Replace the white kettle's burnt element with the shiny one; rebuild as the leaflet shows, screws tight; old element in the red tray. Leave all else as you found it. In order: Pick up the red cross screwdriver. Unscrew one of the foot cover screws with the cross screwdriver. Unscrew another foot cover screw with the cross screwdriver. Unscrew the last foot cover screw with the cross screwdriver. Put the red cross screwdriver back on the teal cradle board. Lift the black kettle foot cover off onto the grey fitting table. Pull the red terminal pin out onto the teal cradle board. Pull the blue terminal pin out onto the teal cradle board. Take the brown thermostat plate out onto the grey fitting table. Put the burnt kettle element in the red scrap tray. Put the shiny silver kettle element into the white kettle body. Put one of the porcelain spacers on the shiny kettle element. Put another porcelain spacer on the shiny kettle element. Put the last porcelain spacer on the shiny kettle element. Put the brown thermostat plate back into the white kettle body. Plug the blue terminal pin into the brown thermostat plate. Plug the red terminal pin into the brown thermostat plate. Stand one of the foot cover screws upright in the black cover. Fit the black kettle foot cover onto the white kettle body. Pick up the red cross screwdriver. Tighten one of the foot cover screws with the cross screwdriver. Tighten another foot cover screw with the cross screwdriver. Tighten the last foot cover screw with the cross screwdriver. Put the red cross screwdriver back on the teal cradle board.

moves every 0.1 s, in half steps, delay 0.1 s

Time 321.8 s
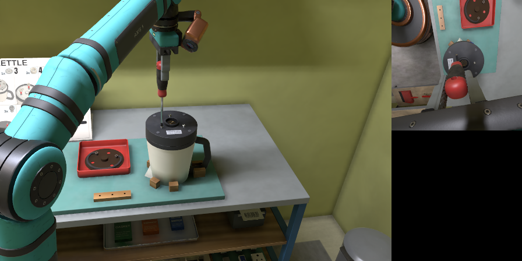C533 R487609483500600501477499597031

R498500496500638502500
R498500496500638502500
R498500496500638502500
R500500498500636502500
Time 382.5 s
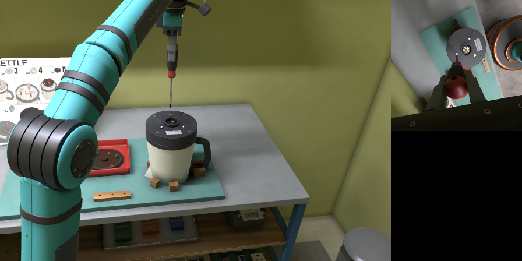C533 R492602500500600500506500400031

R500498496500496500500
hold
hold
hold
R498512496
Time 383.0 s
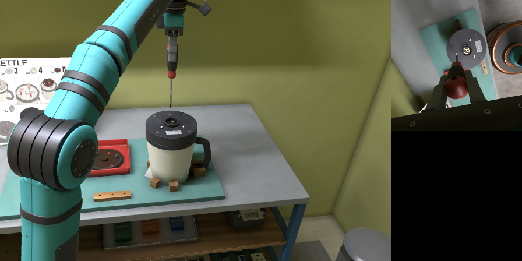C533 R493602500500600500508500400031

R500528496
R500534496
R500530496502508500500
R500518498502544500500
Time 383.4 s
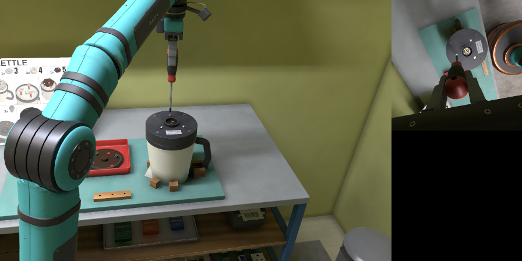C533 R493607500500600500508500400031

R498506498500588500500
R498502498500620500500
R500502498500632500500
R500502496500636500500
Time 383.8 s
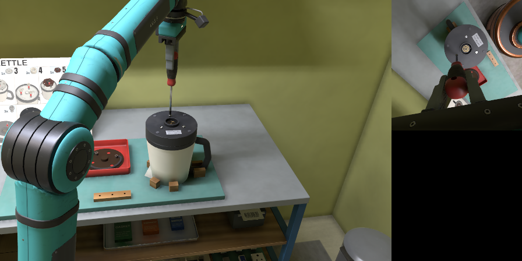C533 R493608500500600500467500406031

R500500496500636500500
R498500496500636500500
R498500496500636500500
R498500496500636500500
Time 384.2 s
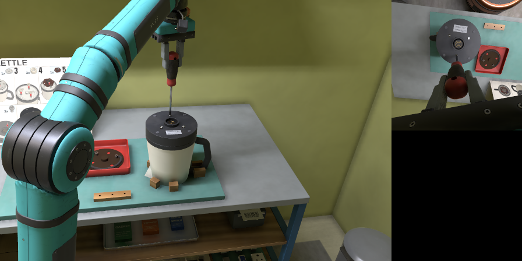C533 R493608500500600500405500468031

R498500496500636500500
R498500496500636500500
R498500498500636500500
R498500498500636502500
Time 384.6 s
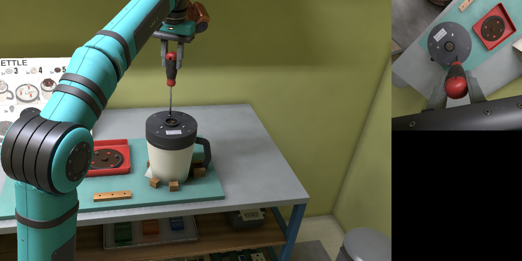C533 R493608500500600501412500547031

R500500498500636502500
R500500496500636502500
R498500496500636500500
R498500498500636500500
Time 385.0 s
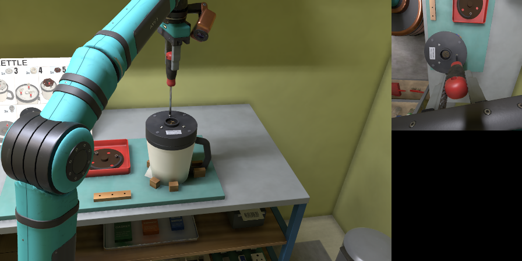C533 R493608500500600501474499597031

R498500498500636500500
R498500498500636502500
R500500498500638502500
R498500498500638502500
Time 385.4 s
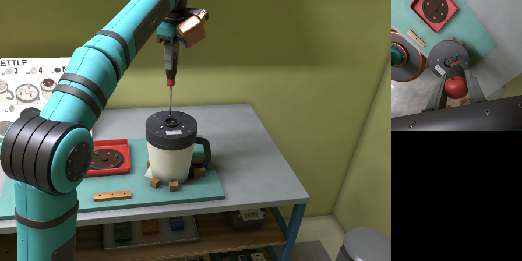C533 R493608500500600500544500590031

R498498498500630500500
R498490498500590500500
R500482496500540500500
R500480496500470500500
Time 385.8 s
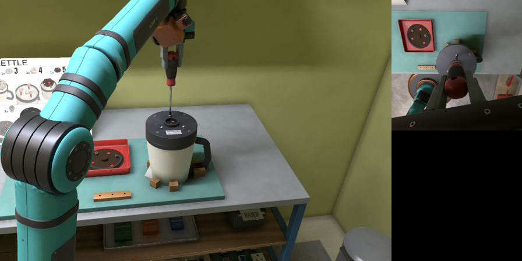C533 R492608500500600500594500533031

R500486496500414500500
R498494496500380500500
R500498498500368500500
R498498496500366500500
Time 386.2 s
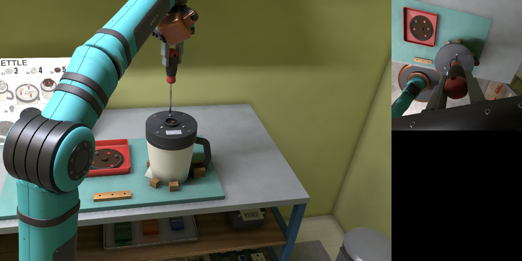C533 R493606500500600500568500573031

R500498498502366498500
R500496496502366498500
R500496496502366498500
R498496496500364500500
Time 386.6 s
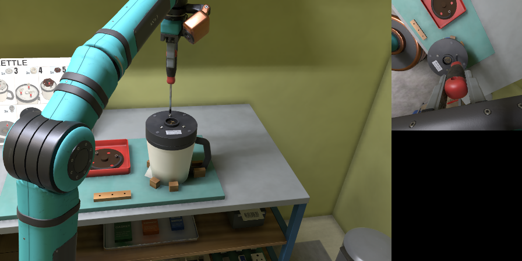C533 R493607500500600500504500600031

R498498498500364500500
R498498498500364500500
R500496498502364500500
R500496496502364500500
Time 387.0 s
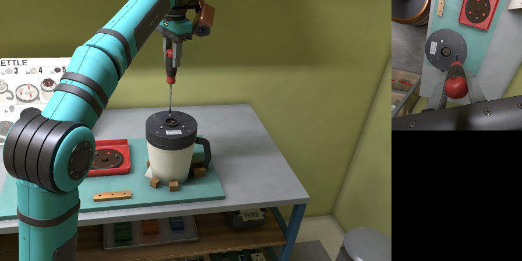C533 R493607500500600500430500571031

R500496496502364500500
R498496496500366500500
R498496498500366500500
R498496498500364500500
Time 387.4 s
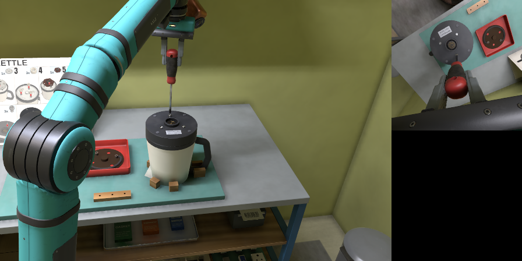C533 R493606500500600500401500488031

R500498498502364500500
R500498496502364500500
R500496496500364500500
R498496496500364500500
